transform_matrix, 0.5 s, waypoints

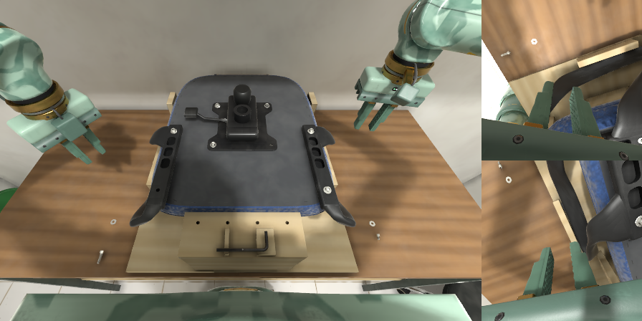R 468 -289 1062, -1 0 -100, 20 98 0, 23. L 392 319 1050, -1 1 -100, 83 -55 -1, 23. Base. Head 0 54. Camera 131 0 1387, 58 0 -81, 0 -100 0
right matrix: -0.980 0.199 -0.009 0.468 0.199 0.980 -0.002 -0.289 0.008 -0.003 -1.000 1.062; gripper: 0.023
left matrix: 0.553 0.833 -0.005 0.392 0.833 -0.553 0.005 0.319 0.001 -0.007 -1.000 1.050; gripper: 0.023
base: 0.000 0.000 0.000
head: 0.001 0.948

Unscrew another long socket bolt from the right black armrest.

right matrix: -0.631 0.776 0.001 0.540 0.776 0.631 0.002 -0.175 0.001 0.002 -1.000 1.065
left matrix: 0.939 0.343 0.001 0.448 0.343 -0.939 0.003 0.236 0.002 -0.003 -1.000 1.066
